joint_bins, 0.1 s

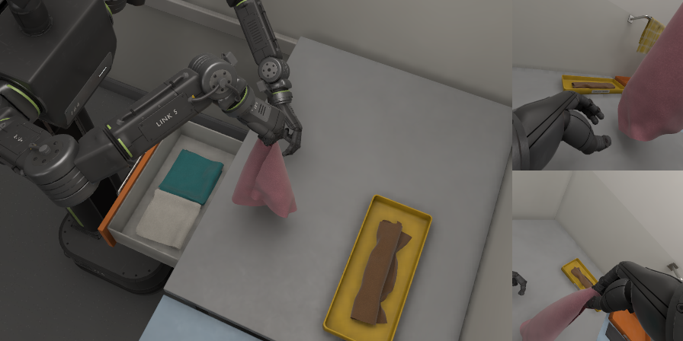R joints 118 20 -96 83 86 -74 55, 587 -11 1258, 0 0 -100, 98 18 0, 0, tips 13 32 106, 20 40 105, 6 42 106, -9 36 47, -18 35 43. L joints 69 55 -96 94 133 -10 6, 560 128 970, -6 -82 -57, -100 8 0, 27, tips 12 -20 105, 20 -59 106, 5 -59 105, -8 -35 53, -18 -33 49. Torso joints 792. Base. Camera 806 -530 2172, -20 42 -88, 91 42 -1

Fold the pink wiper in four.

128 128 128 128 128 128 128 0 128 128 128 128 128 128 128 128 128 128 128 128 128 128 128 128 128 128 128 128 128 128 86 128 128 128 128 128 128 128 128 128 128 128 128 128 128 128 128 128 128 128
